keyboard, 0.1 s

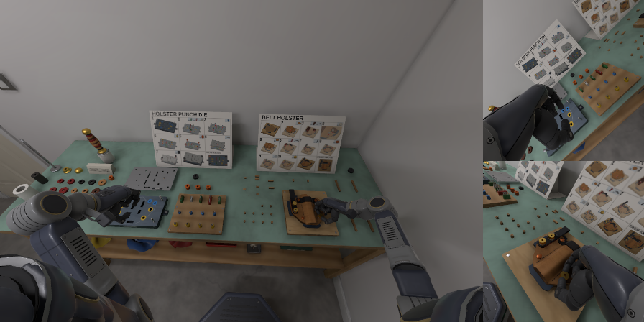R 335 737 338, -34 92 -18, -40 4 92, 5, tips 19 32 106, 18 59 108, 7 45 62, -10 43 56, -22 42 50. L -353 538 268, 0 100 0, -23 0 -97, 11, tips 18 -28 106, 18 -65 108, 6 -43 74, -10 -40 66, -22 -39 60. Base. Head 3 48. Camera 770, 0 74 67, 100 0 0

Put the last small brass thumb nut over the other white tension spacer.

R> x5 thumb 0 -2 1 index 0 3 2
